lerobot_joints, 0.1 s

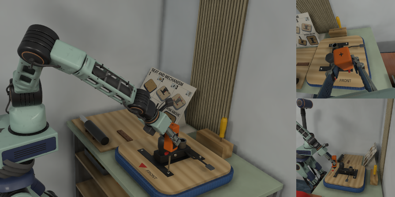R joints 107 47 62 114 -2 21 -67, 442 -362 944, 68 7 -73, 11 -99 0, 41. Torso joints 326. Base. Camera -390 -1142 1563, 62 69 -37, 76 -65 6
{"j1.pos": 107.3, "j2.pos": 46.8, "j3.pos": 62.2, "j4.pos": 113.7, "j5.pos": -1.6, "j6.pos": 20.6, "j7.pos": -66.6, "grip.pos": 30, "t1.pos": 326.0, "forward.pos": 0.0, "left.pos": 0.0, "turn_left.pos": 0.0}

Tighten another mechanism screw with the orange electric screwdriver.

{"j1.pos": 106.2, "j2.pos": 46.5, "j3.pos": 61.0, "j4.pos": 113.6, "j5.pos": -1.9, "j6.pos": 20.3, "j7.pos": -66.2, "grip.pos": 23, "t1.pos": 325.6, "forward.pos": 0.1, "left.pos": 0.0, "turn_left.pos": 0.0}
